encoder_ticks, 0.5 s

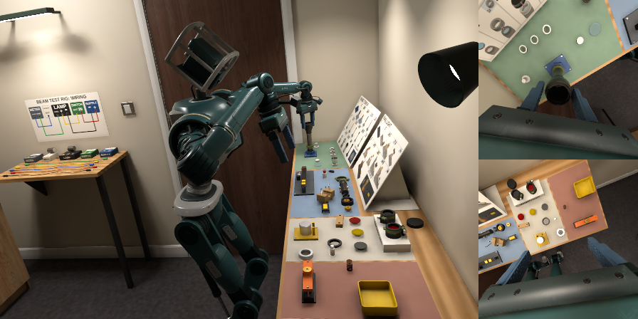R joints 101 74 -64 127 -79 110 -118, 355 -308 362, 28 -4 -96, -14 -99 0, 110. L joints 113 80 -122 64 -82 84 115, 400 636 173, 0 0 -100, -74 -67 0, 54. Torso joints 435. Base. Camera 440 -1331 723, -21 92 -34, 98 17 -14
3202,2884,1320,3492,1145,3297,706,110,3339,2953,660,2778,1113,3005,3360,54,435,0,0,2048

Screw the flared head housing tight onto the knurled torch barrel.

3202,2884,1320,3491,1145,3297,707,110,3339,2953,662,2778,1112,3006,3341,38,435,0,0,2048
